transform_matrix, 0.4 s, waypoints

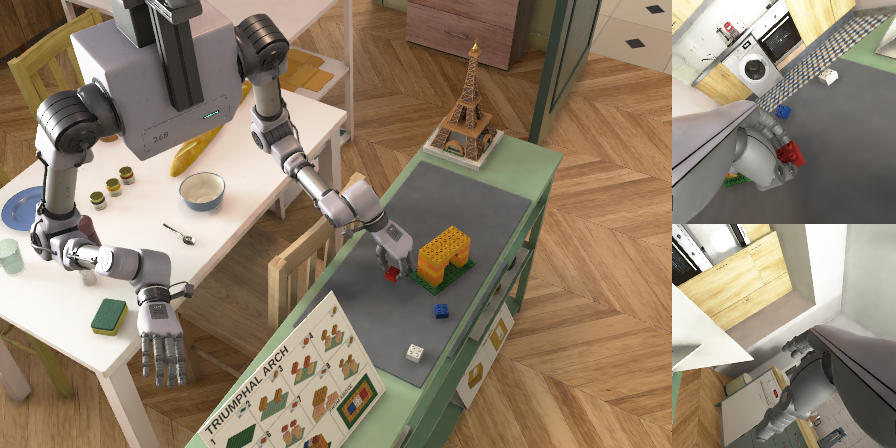R 454 -291 1103, 54 -45 -71, 79 -1 61, 96, tips 15 -12 123, 26 105 124, 5 106 125, -16 106 122, -40 102 103. L 369 349 865, 0 0 -100, -94 -35 0, 25, tips 15 -29 124, 22 -68 125, 5 -69 124, -11 -40 61, -27 -37 56. Base. Camera 1311 -481 2356, -57 40 -72, 59 80 -3
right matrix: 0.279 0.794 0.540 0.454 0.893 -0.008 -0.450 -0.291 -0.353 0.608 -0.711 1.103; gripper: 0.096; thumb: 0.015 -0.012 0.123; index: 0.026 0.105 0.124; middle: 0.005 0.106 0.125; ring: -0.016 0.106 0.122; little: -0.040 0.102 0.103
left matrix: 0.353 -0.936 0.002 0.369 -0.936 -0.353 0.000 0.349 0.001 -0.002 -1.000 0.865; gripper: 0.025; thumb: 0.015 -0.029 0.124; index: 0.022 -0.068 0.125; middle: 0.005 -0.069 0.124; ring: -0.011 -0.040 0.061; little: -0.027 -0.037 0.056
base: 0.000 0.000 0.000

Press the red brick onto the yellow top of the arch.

left matrix: 0.282 -0.960 0.003 0.378 -0.960 -0.282 0.001 0.398 0.000 -0.004 -1.000 0.931; gripper: 0.010; thumb: 0.020 -0.068 0.104; index: 0.020 -0.046 0.117; middle: 0.005 -0.048 0.116; ring: -0.011 -0.041 0.057; little: -0.027 -0.038 0.053
